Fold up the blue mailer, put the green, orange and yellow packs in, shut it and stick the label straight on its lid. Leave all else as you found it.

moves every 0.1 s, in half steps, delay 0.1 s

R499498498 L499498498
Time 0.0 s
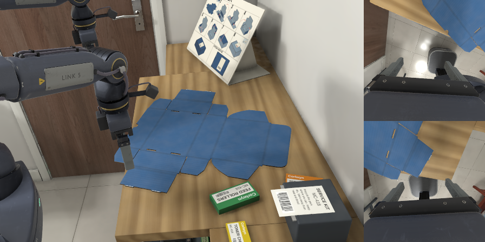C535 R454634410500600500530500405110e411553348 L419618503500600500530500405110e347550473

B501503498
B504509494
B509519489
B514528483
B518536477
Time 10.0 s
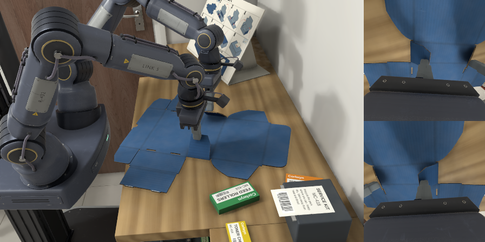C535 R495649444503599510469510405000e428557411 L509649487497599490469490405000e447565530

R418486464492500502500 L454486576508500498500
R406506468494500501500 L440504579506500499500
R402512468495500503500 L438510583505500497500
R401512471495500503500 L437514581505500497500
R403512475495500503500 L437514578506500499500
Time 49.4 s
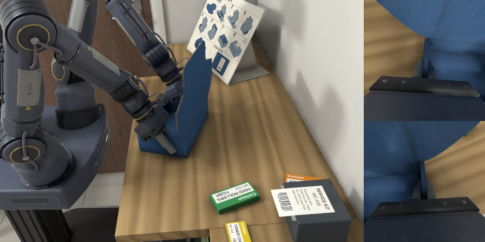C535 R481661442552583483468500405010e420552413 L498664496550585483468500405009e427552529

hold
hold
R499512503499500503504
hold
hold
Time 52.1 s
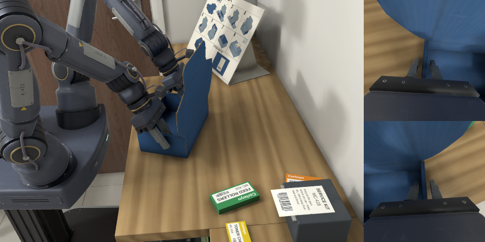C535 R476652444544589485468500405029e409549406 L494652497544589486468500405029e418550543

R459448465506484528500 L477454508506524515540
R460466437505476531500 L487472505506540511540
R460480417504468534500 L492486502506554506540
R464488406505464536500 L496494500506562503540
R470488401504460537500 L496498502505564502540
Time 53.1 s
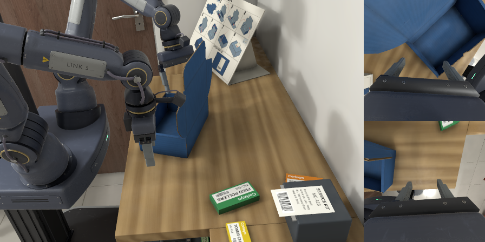C535 R476639408499600501508501400065e404551395 L489642499509595472403502476100e422554553

R594500468 L494500506504562503500
R597500469497494499500 L495502503505564502500
R598500471499484498500 L496502505505562502500
R599502473499476498500 L496512505504548503500
R595502474499472498500 L497530504501522502500
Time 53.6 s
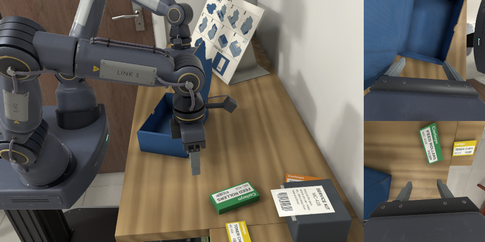C535 R503639400499600500519501402065e427561395 L488643500492596475404500530100e430559554

R585514477499474498500 L498538505
R565536481499480498500 L499532503
R541556487499488498500 L497520499
R518570495499494498500 L496514502502500499500
R504558500 L496514502
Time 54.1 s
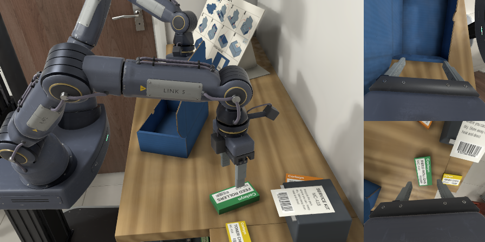C535 R518648395499600500534500406065e442574395 L488648501492596475405500532099e433561555

R498528501
hold
hold
hold
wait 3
R497520504502498499500
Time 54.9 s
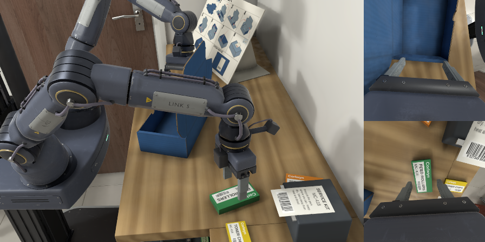C535 R518654395500600500534500406065e443575394 L488649501492596475405500532099e433561555

R498544508
R498552505500498500500
R499544503e511520492
R498526501
hold
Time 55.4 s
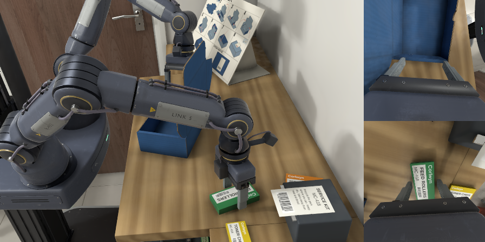C535 R518666396500600500536500407065e445579393 L488649501492596475405500532099e432561555

hold
R498498501500500500497
hold
hold
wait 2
R500498500500500500497
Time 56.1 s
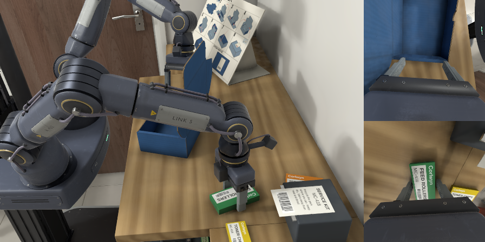C535 R518666396500600500536500407062e445578393 L488649501492596475405500532099e432561555

hold
R498498501500500500497
hold
R498498501500500500497
hold
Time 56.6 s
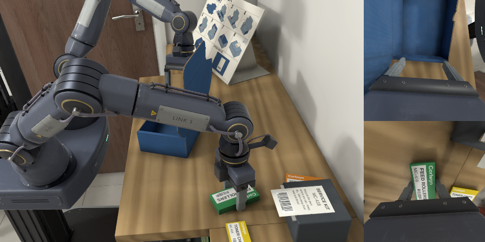C535 R518666396500600500536501407055e445579393 L488649501492596475405500532099e432561555

R500500500499500498497
hold
R498500501500500500500
hold
hold
R498458501
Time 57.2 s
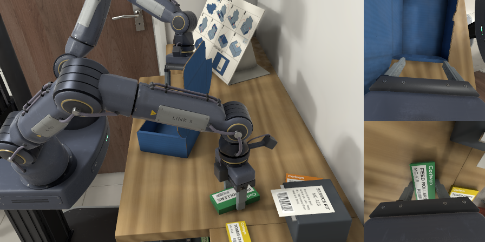C535 R518666396500600500536500407054e445578393 L488649501492596475405500532099e433561555

R498418501
R496400502
R490404503500502500500
R468416508500514500500
R439436514500528500500
